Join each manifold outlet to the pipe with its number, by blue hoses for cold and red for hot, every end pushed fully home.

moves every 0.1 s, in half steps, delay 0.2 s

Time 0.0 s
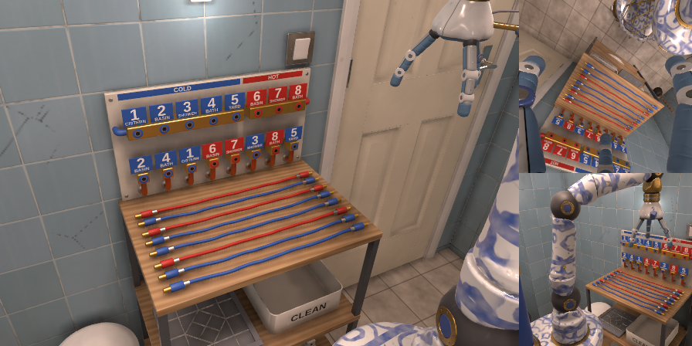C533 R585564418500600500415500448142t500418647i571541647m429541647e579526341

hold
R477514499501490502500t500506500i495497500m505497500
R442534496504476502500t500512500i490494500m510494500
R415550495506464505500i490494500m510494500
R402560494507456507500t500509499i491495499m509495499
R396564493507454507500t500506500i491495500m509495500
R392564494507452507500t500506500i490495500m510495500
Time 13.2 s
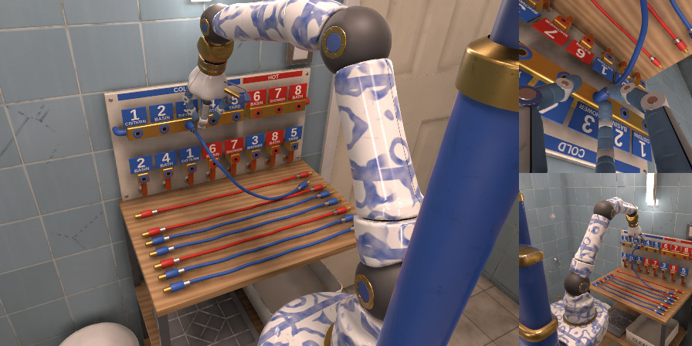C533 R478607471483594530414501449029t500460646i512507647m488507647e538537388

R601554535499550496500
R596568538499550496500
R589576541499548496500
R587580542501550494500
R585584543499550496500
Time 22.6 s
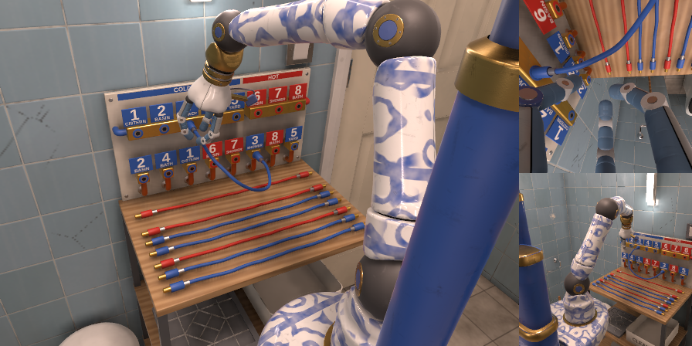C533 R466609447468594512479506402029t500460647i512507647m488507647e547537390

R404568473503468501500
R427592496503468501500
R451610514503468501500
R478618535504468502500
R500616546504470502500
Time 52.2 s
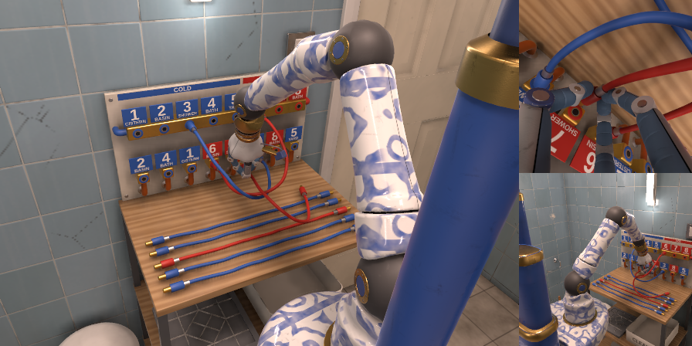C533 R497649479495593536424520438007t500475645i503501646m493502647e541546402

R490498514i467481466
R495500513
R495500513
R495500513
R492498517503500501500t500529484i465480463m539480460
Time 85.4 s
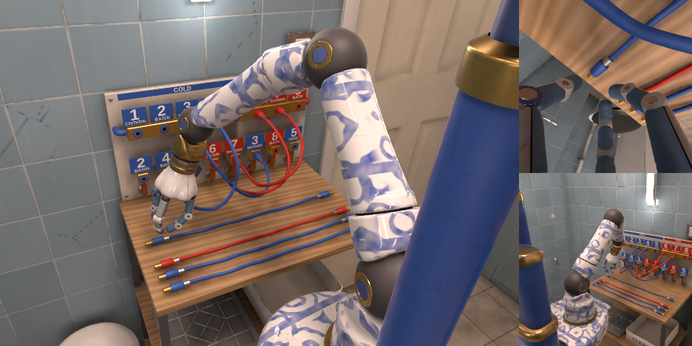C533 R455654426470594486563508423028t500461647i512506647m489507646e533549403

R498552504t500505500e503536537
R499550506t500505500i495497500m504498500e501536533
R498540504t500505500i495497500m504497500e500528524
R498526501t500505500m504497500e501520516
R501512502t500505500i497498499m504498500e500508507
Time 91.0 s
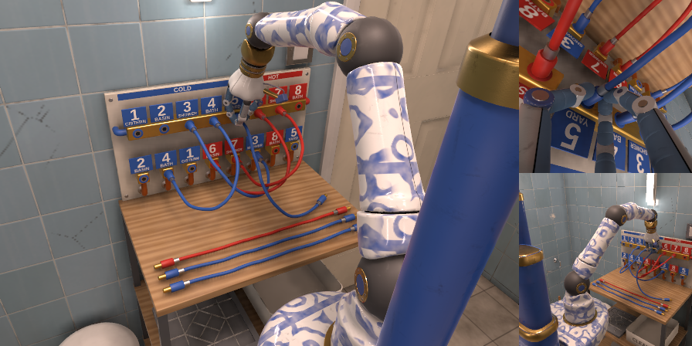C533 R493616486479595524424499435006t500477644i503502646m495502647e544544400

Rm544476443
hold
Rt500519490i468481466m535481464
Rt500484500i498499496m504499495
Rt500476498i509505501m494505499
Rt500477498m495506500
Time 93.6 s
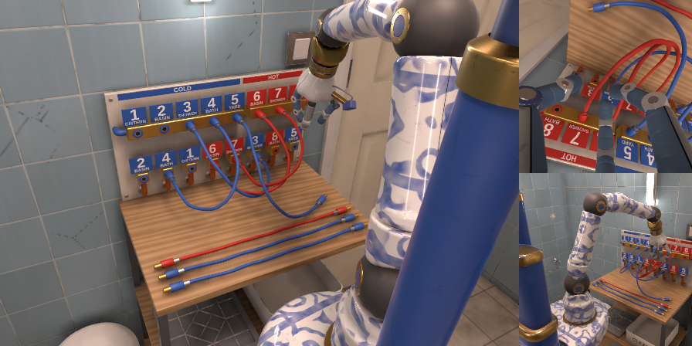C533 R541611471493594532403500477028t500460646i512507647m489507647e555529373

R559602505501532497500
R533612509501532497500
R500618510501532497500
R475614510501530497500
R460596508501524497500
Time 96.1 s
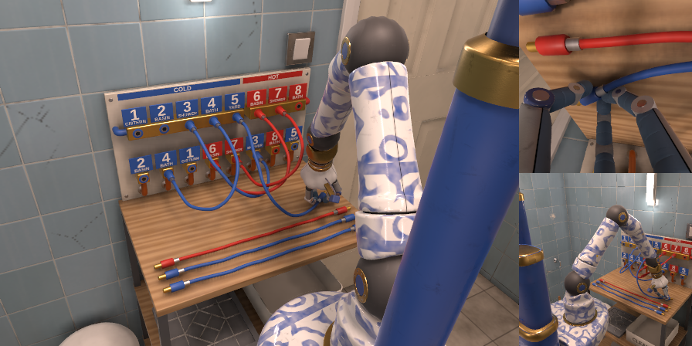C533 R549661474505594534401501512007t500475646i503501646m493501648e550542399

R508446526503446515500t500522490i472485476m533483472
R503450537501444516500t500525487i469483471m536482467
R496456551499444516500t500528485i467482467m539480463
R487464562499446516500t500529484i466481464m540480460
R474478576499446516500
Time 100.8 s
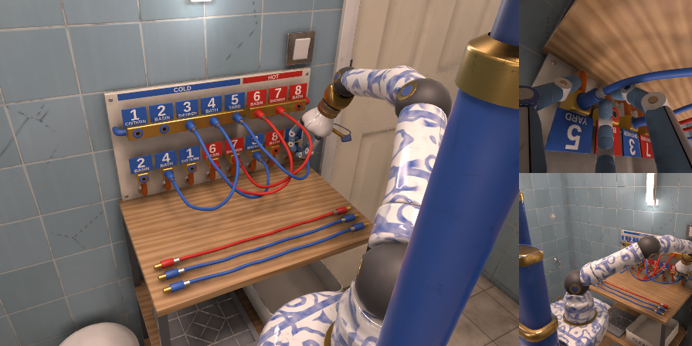C533 R537649507460590514432481429028t500460646i512507647m489506647e579573421

R512466492500496500500
R522428483502490499500
R531402467502482496500
R532394454502474496500
R528394442502470496500
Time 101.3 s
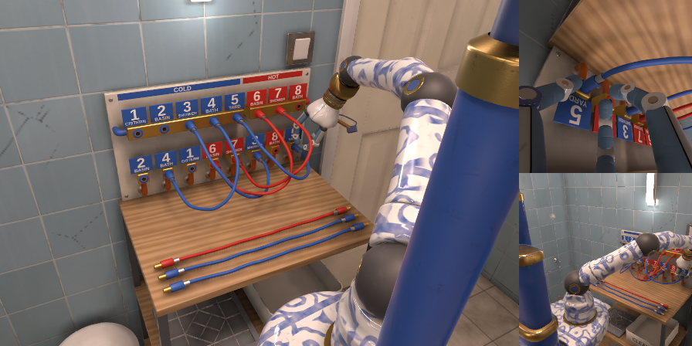C533 R541633502460591512439483423028t500460647i512507647m489506647e580566416

R522396429504468495500
R509408414504468495500
R495418404502468496500
R479432395502468496500
R464450394503468498500
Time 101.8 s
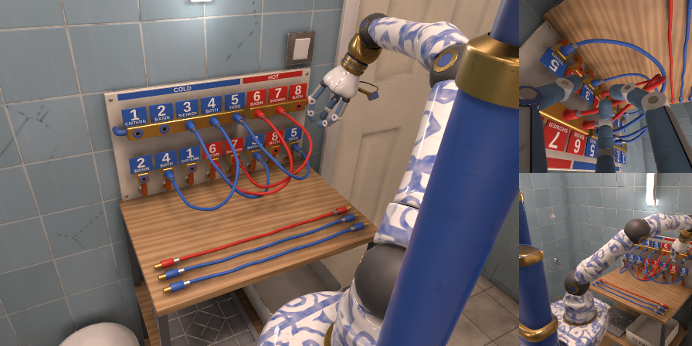C533 R544608480462592505462489408028t500460647i512507647m489506647e584549399

R444472393503468498500
R430490398503468498500
R418508406503468498500
R413520412503468498500
R409530417503468498500
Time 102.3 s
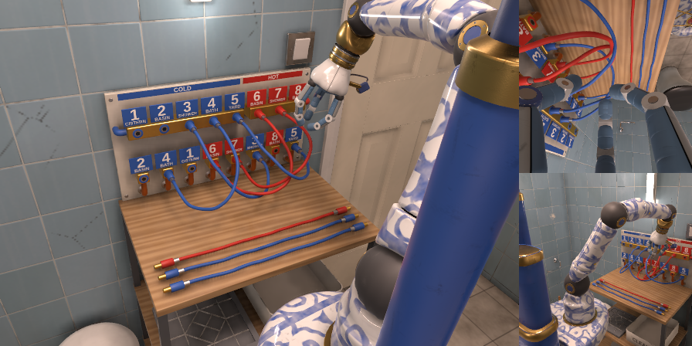C533 R527604453464593498490494401028t500460647i512507647m489506647e578535380

R409538424504470499500e482490484
R410546428504470499500e502504503
R411550430506470501500e515514526
R411556430506468501500e505514535
R414560431506468501500
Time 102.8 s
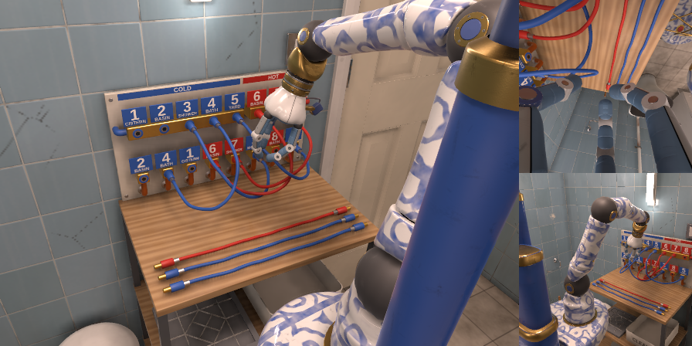C533 R505614435467594493515499401028t500460647i512507647m489506647e575533377

R418564433506470501500
R422568435507470503500
R426574434507470503500
R429580435505470504500
R432584435505470504500
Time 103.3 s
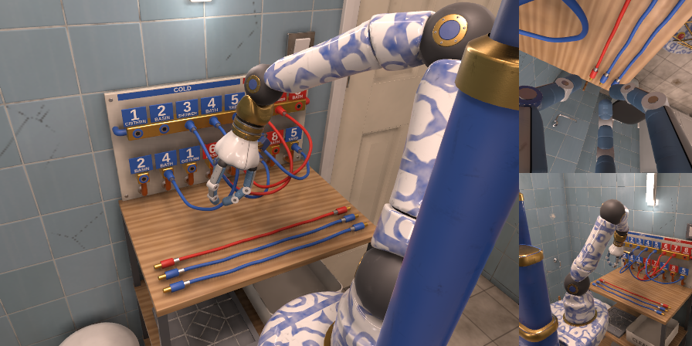C533 R483632416469594489543504410028t500460647i512507647m489506647e567536388

R439584440507472503500
R451574449506478501500
R461560461504486502500
R481534479501492502500
hold
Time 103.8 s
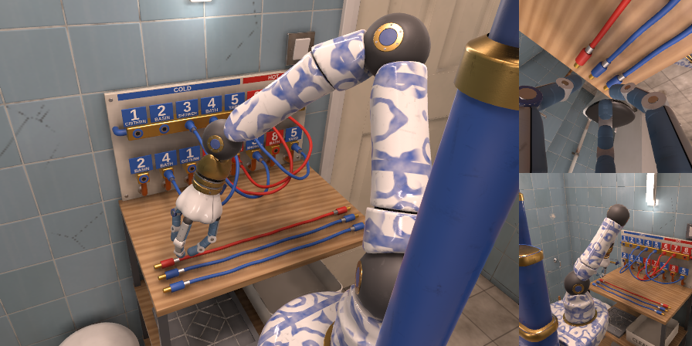C533 R468653402470594486562508422028t500460647i512507647m489506647e550543400

R500500500
hold
R498504501t500503500i497499500m504498499
R499522503501502502500t500505500i495497500m505497499
R498540504m505497500
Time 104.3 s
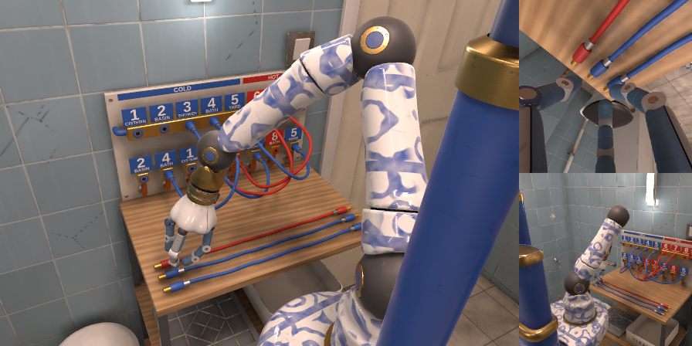C533 R468655401470594486563508423028t500461647i512507647m489506647e549544401

R496550505t500505500i495497500m504497500
R495550503t500505500i495497500m504498500
R497540502t500505500
R499526503t500505500i496498499
R501512502t500505500
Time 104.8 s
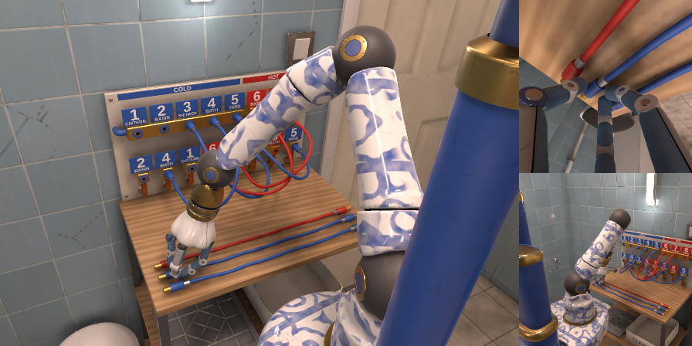C533 R467667402469594486563509423013t500469647i505502647m493502648e543549406

Rt500501500
Rt500511496i486492491m519491488
R498502501500502500500t500523489i474485477m532484474
R496480505500508500500t500531483i466480464m540480460
R494454509499516498500m539481462
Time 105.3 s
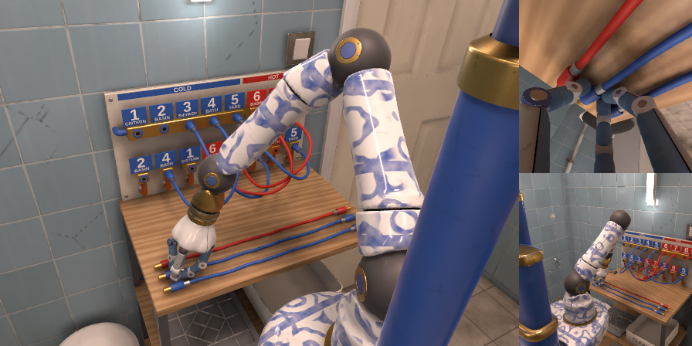C533 R467668402469594486562509422009t500473646i503501646m493501648e542549406

R492444513497532499500t500524489i471484473m534484470
R487452516497548499500t500519491i474486478m531486475
R481458522497556499500t500522490i471484474m534484471
R479462526496558501500t500525487i469482469m537483466
R478464532496556501500t500528485i466481465m539481461
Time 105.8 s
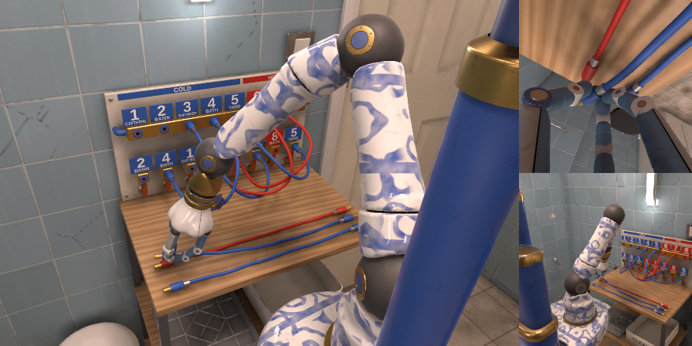C533 R464656407467594496533507406008t500474645i503501645m493500647e543541396

R475468539497556499500
R473470542497556499500
R468472546497556502500
R467478551497556502500m539481462
R465482558498558501500t500526487i469482469m537482465
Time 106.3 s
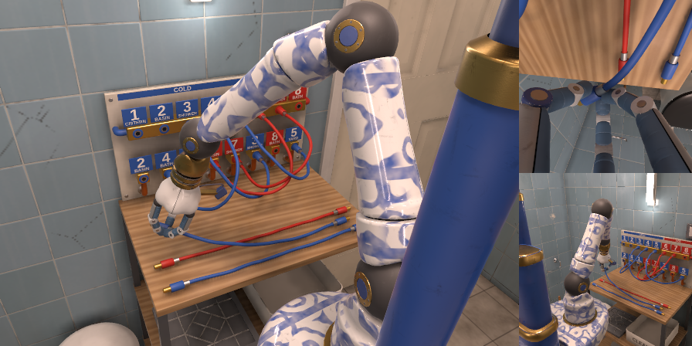C533 R457647418468594510481504402008t500474645i502501645m493500647e536537387

R463488566498556501500t500521491i473485476m532485473
R460494573498556504500t500524489i470483472m535484469
R458504584499554503500t500527487i468482468m538482464
R456514591499550503500t500528485i466481465m539481461
R461524578499534503500
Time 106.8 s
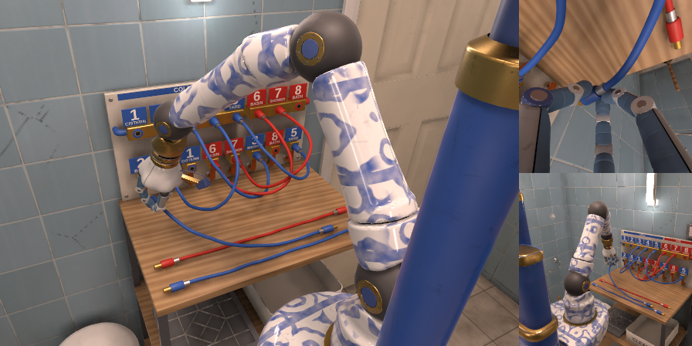C533 R447645437475594523434500425008t500474645i502501645m493500647e522542388

R473528557501518502500
R487518531
hold
R501500502t500526487i469482469m537483465
Rt500520491i474485477m532486474
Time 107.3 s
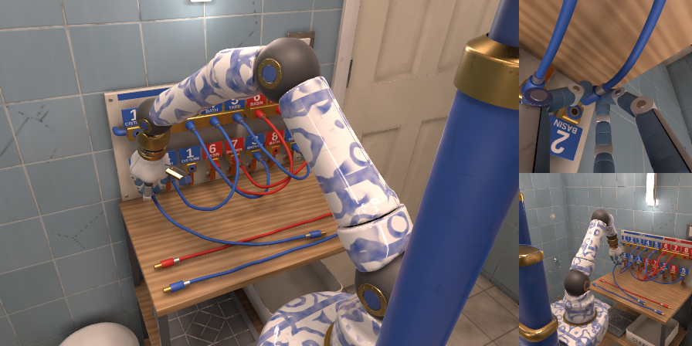C533 R441649450478594527422500437008t500474645i502501645m493500647e514551394

R499500503t500523489i471484473m534484470
R492496510500496500500t500527486i468482467m538482464
R484492518499492498500i467481467m538482463
R484494518
R490496514
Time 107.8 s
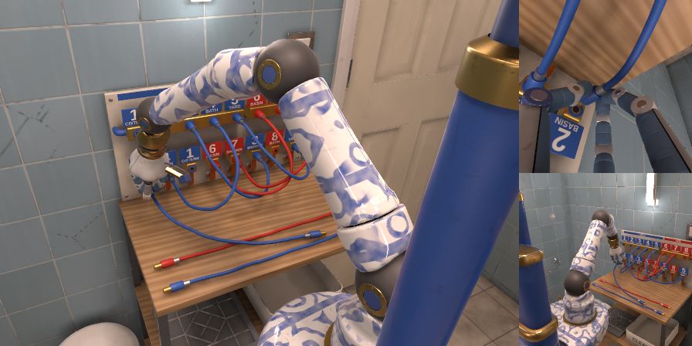C533 R438648453478594526425500434008t500474645i502501645m493500647e514553396

R496498512
R495498513i467481466
R493500515
R494500519t500529484i465480463m540481459
R493500522t500533481i462479456m543479452
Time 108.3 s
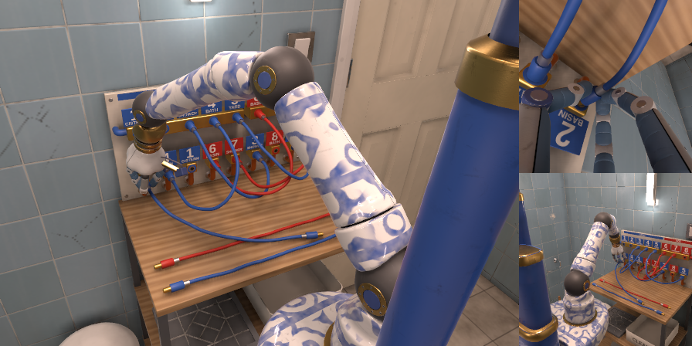C533 R437648455478594525425500434008t500474645i502501645m493500647e512556398

R493500524t500536477i460477449m545478445
R489498530t500537476i459476446m545477442
R487500533
R489502527501498502500
hold
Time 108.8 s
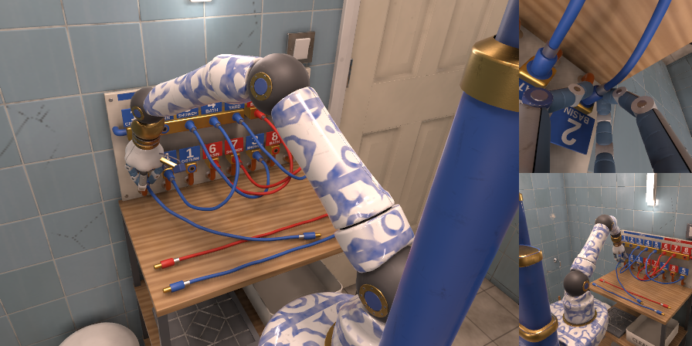C533 R435648458479595524424500434007t500476644i504502646m495501647e511559400

R495500513m544476443
R499500503
R503500498
R505500497
hold
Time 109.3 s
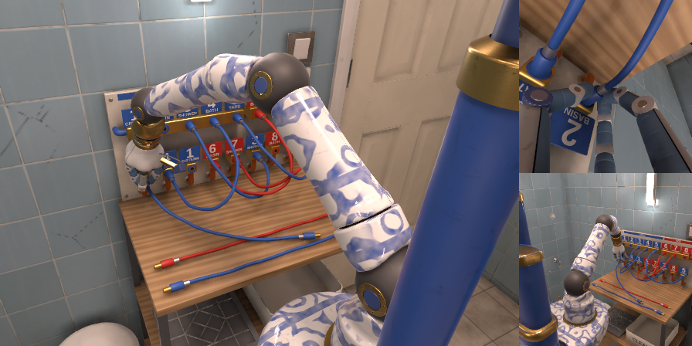C533 R436648458478594525425500434007t500476644i503502646m494501647e512558399

R503500498m545476442
Ri459476446
hold
Rt500520490i468481467m536482463
Rt500484500i499499497m506499494
Rt500475499i509505501m495506499
R504500499t500476498
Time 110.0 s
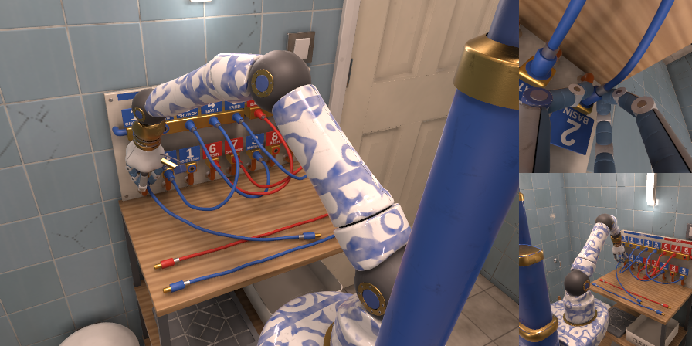C533 R435648457477594525425500433009t500473644i503501645m493500647e512557399

Rt500486500
Rt500503502
Rt500509503
hold
hold
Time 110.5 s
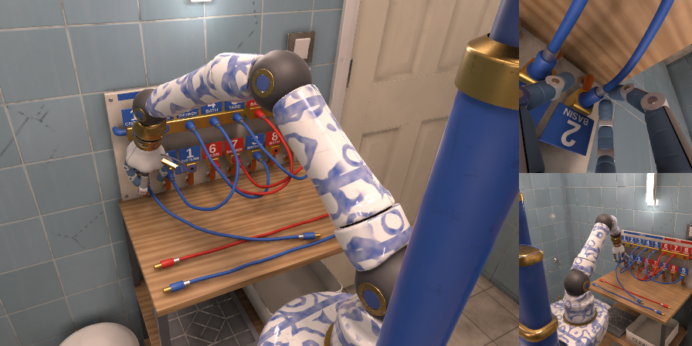C533 R436648457477594525425500434030t500458645i511507647m489507646e512557399

Rt500502501
hold
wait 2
R508474483500494500500
R516448463500484500500
R530440441502466499500
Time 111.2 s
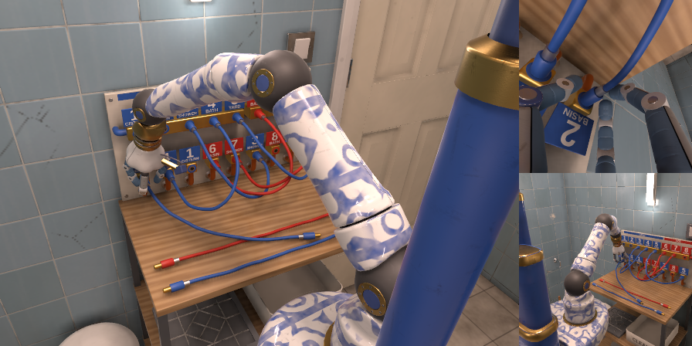C533 R436648457477594525425500433028t500461646i511507647m489507646e513555398

R540450424502450496500
R548466414502442496500
R550482410502438496500
R552498409501438497500
R552508409502438499500
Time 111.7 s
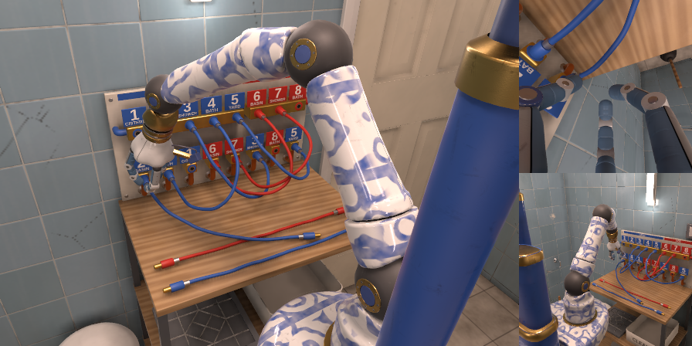C533 R446636438470594517457503410028t500461646i511507647m489507646e530541390

R551516412503438498500e549476479
R551524415503438498500e543484485
R550532417502438499500e541492496
R551538419502438499500e539498507
R547544424502438499500e531506520
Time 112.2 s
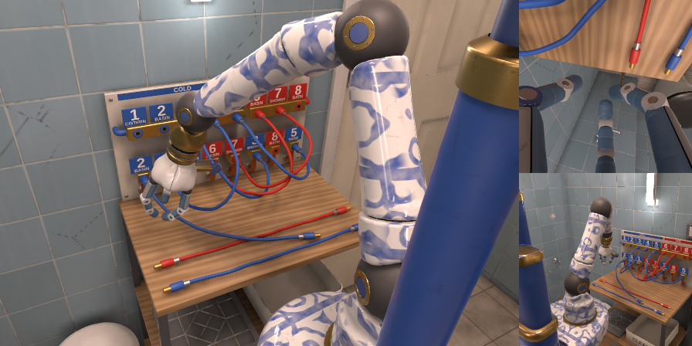C533 R459639414466594502512507401028t500461646i511507647m489507646e543535385

R545550428502440499500
R536552439500452500500
R528548452500466500500
R515530473500482500500
hold
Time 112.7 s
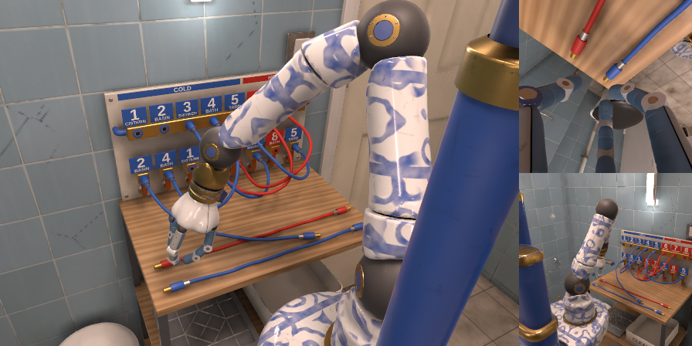C533 R471653394469594487561509421028t500461646i511507647m489507646e548537391

hold
hold
R498520501t500505500i496497500m504497500
R498542501
R498552504i496497500
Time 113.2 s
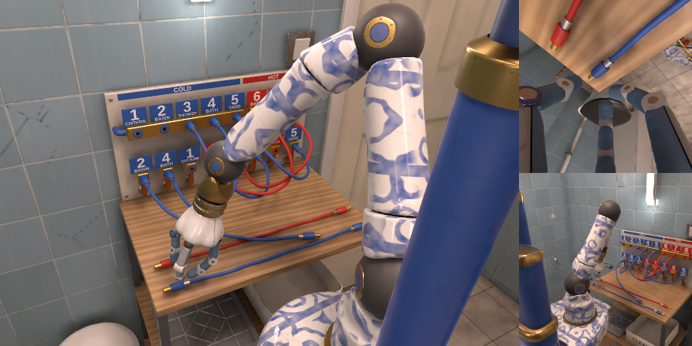C533 R472656393469594486563509423027t500462646i511507647m489507647e547539393

R499550503500500500500t500505500i495497500m505497500
R499538503t500505500i495498500
R499524503500500500500m504498500
R500512500t500505500
Rt500501500m504499498
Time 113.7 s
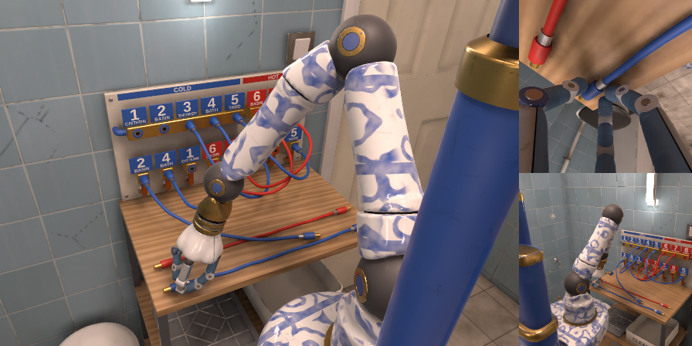C533 R471667393470594486563508423013t500470646i504502646m492503648e540544399

Rt500512496i487493491m519491488
R498500501t500523489i474486477m531484474
R496474501499508498500t500531483i466481465m539480461
R492442503499520498500t500527486i469483469m536482466
R491426508497536499500t500520491i474486478m531486475
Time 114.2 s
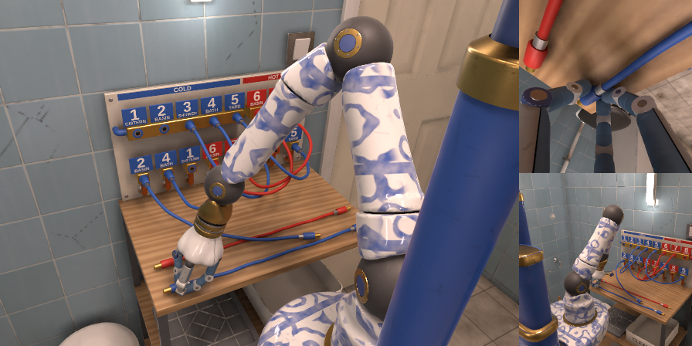C533 R471667393470594486562508422009t500473645i503501645m493501647e541543398

R486426515497552499500t500521491i473485477m532485474
R480430524497558499500t500524489i471484473m534483470
R477432530497560499500t500527487i468482468m537482465
R475434541496560501500t500528485i467481465m538481462
R472434548496558501500i467481466
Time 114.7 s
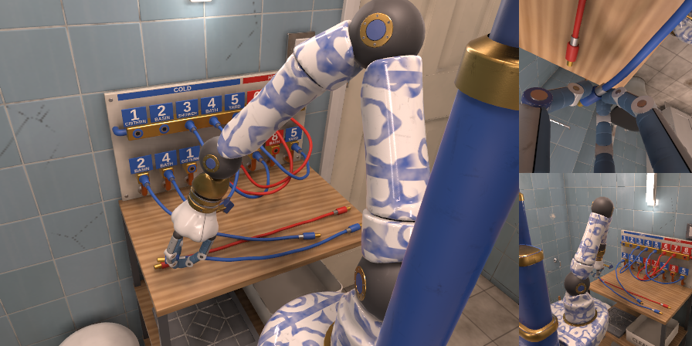C533 R467646399467594499519506402008t500474645i503501645m493501647e544532380

R468436553496558501500
R464436561497560502500
R463436569498560501500
R460436576498560501500
R453436588498558501500
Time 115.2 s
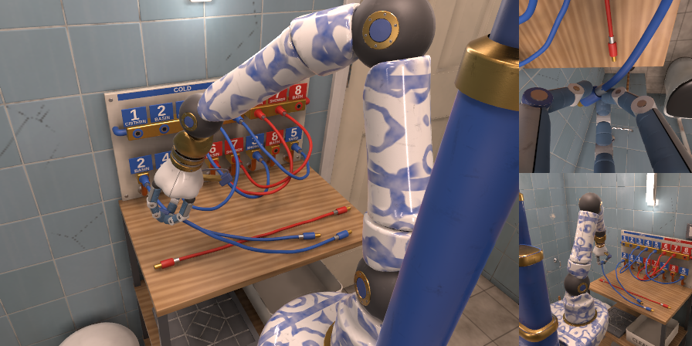C533 R459630413469594512470502405008t500474645i502501645m493501647e540530373

R450442600497556502500
R447458607499548503500
R446474605501540502500
R454496585501524502500
R469512560501510502500
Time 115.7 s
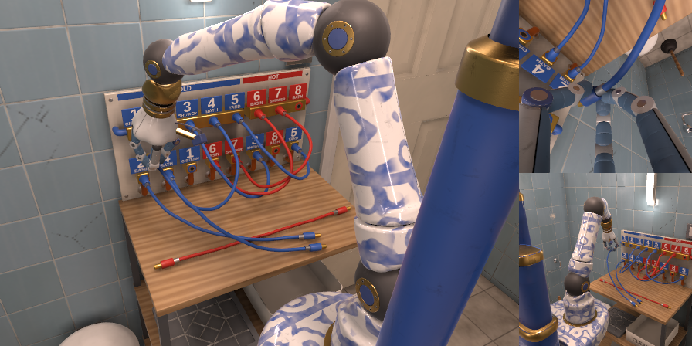C533 R446616439477594524428500431008t500474645i502501645m493501647e527539385

R485512532502504503500
hold
Rt500525487i469483469m536482466
Rt500520491i474486478m531486475
R500500500t500519492i475486479m530486476
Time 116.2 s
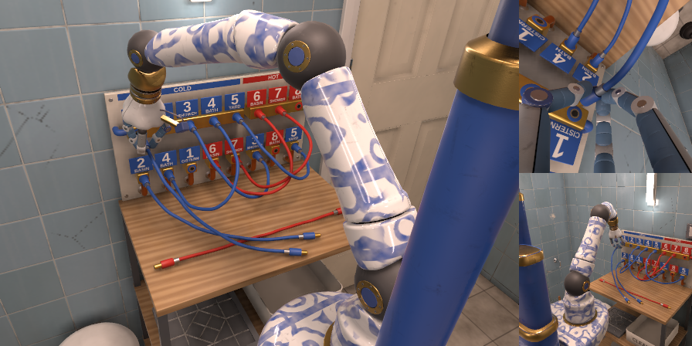C533 R441617450478594526422500437008t500474645i502501645m493501647e522544390

hold
hold
R490494510496498498500t500523489i471484473m534484470
R480488521495494496500t500527486i468482468m537482465
R481492522496496498500i467482467m537482464
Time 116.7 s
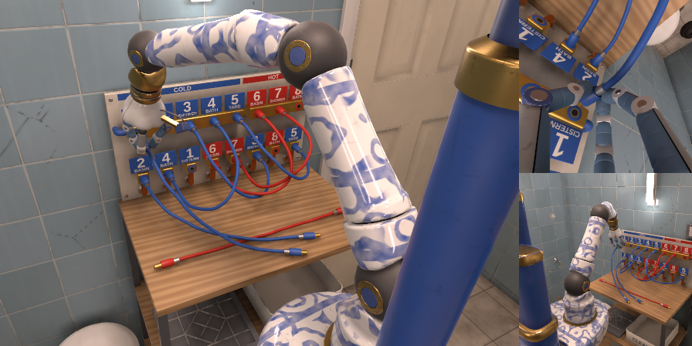C533 R440617450479594525423499437008t500474645i503501645m493501647e521545391

R491496516
R495498511t500527486
R495500513
R494502516
R492500517
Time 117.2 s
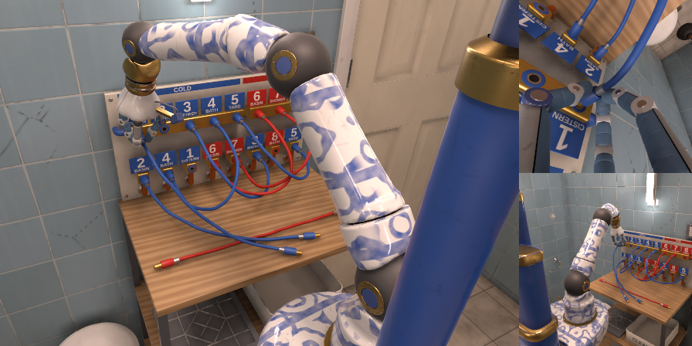C533 R437616454479595523424499435008t500474645i502501645m493501647e517550395

R491500523t500531483i464480460m540480457
R490502524t500534479i461478453m543478450
R488498528t500537476i459477447m544477444
R485502535
R488504528
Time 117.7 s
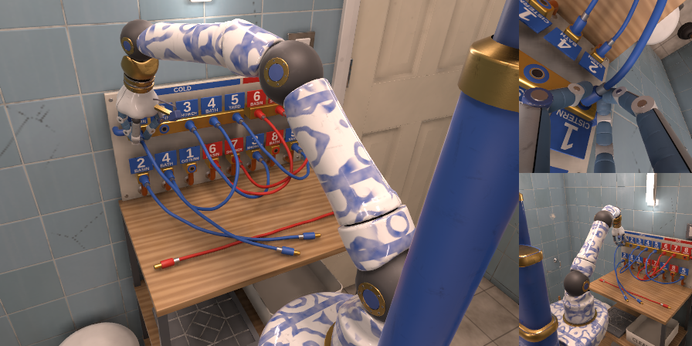C533 R436615457480595522424499435007t500475645i503501645m494501647e514554398

Ri458476446
R495502513
R499502503i457476446
R503502498
R504502495
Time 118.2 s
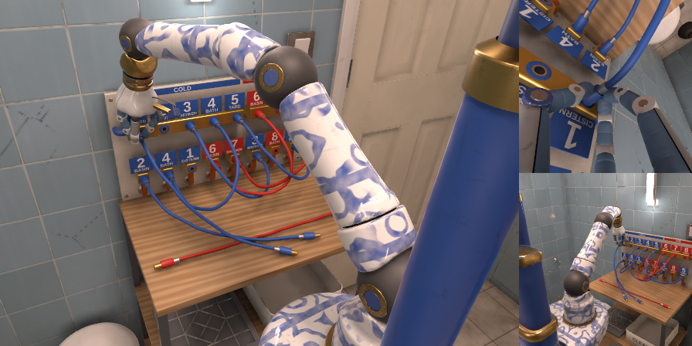C533 R435616458480595523423499436007t500476644i504502646m495502647e515554397

hold
hold
Rt500519490i468482467m535482464
Rt500483500i499500497m504500495
Rt500475499i508505502m494506500
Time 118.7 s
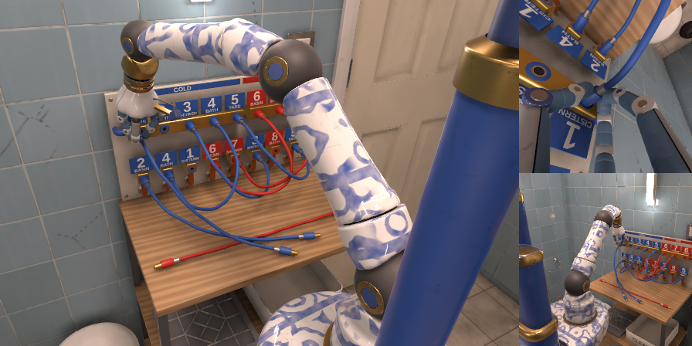C533 R435616458479595523424499435007t500475644i503501645m494501647e516553397

Rt500475498i508506502
Rt500486500
Rt500503502
Rt500509503
Rt500509503
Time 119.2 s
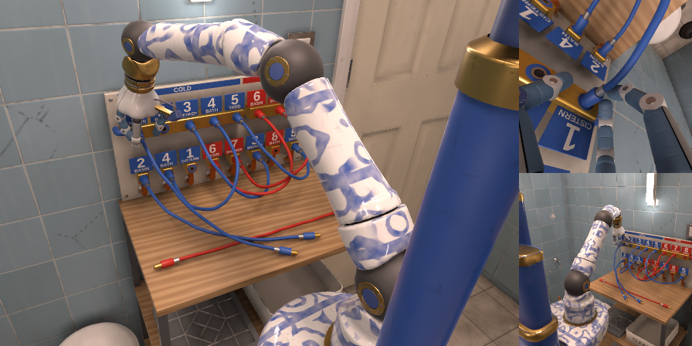C533 R436616457479595523424499435033t500453644i511506647m489507647e516552397

hold
hold
Rt500501500
hold
R502494496
R513474487500506500500
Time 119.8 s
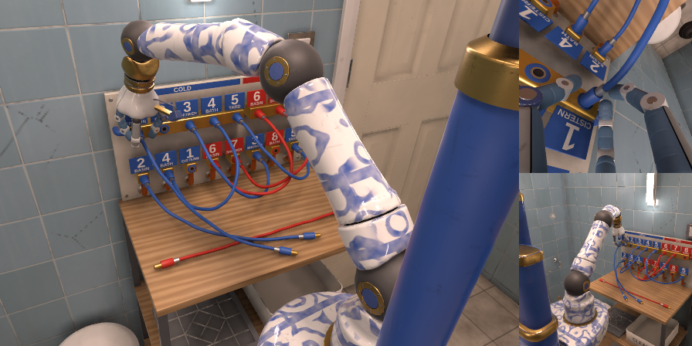C533 R436616457479595523424499435028t500460647i511506647m488507647e516552397

R525454473500514500500
R546452461502532499500
R564460456501550497500
R579478456501558497500
R585496458499560496500
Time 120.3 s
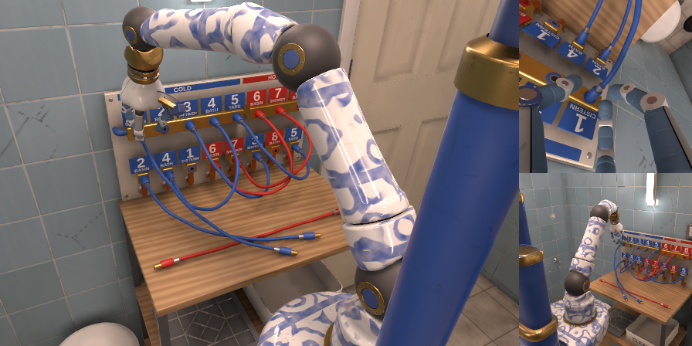C533 R447606449487595529409500459028t500460646i511506647m488507647e522542387

R587512460499560496500
R585520461499560496500
R586528463499560496500
R584534464499560496500
R585540468497560495500
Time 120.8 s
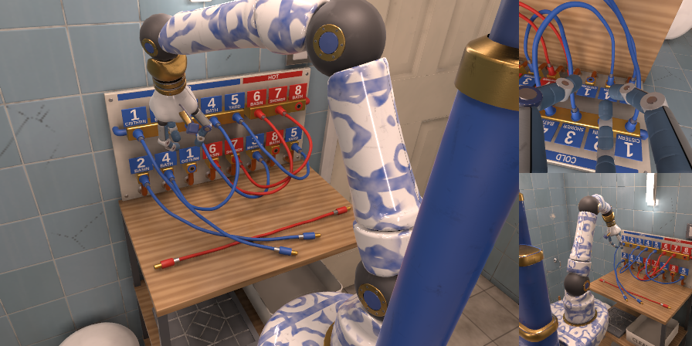C533 R468609439504595532400502507028t500460646i511506647m488507647e531533373

R585544471497560495500
R582550475498560497500
R582554478498560497500
R582558485498560497500
R580564489498558497500
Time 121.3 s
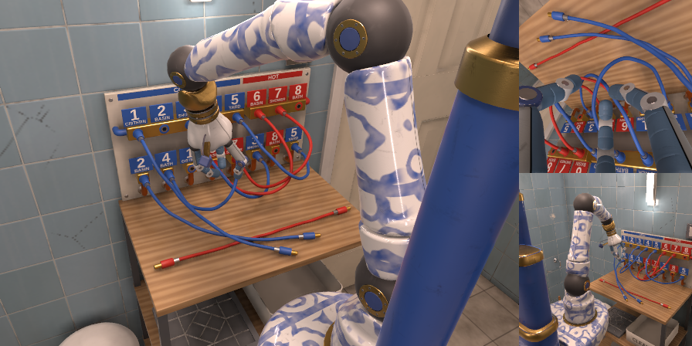C533 R491622432522595523419504559028t500460646i511506647m488507647e535530369

R578568493498558497500
R573572496496558498500
R568578500496558498500
R563582500496558498500
R552576498497548499500
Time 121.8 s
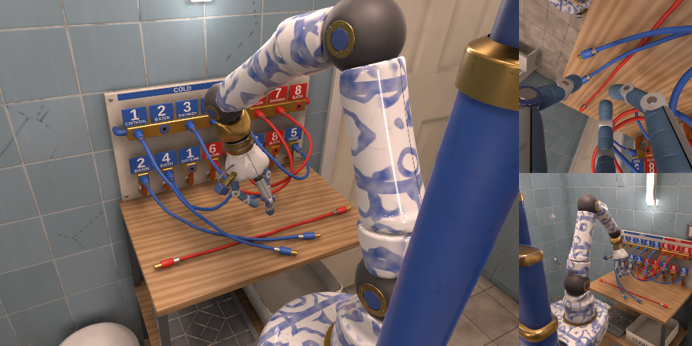C533 R512641429532594505463507592028t500461646i511506647m488507647e533533375

R542564498500534500500
R523538499500518500500
R507512500
hold
hold
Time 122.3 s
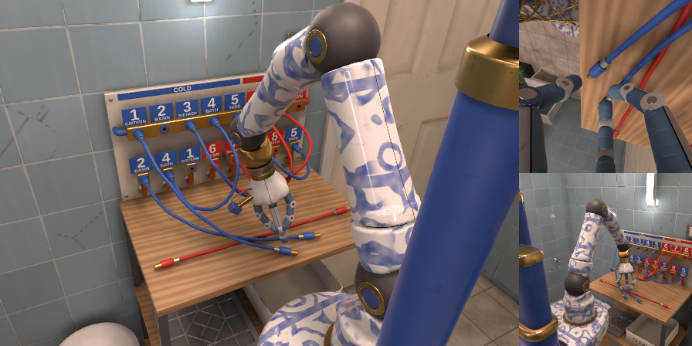C533 R521655429533594495489509599028t500460646i511506647m488507647e530537383

R502518496500496507500t500502500i497498500m503498500
R503538491501494516500t500505500i495497500m505497500
R503546491501494516500
R502544492502496511500t500505500i494497499m505497499
R498536494501498504500t500505500m505497499
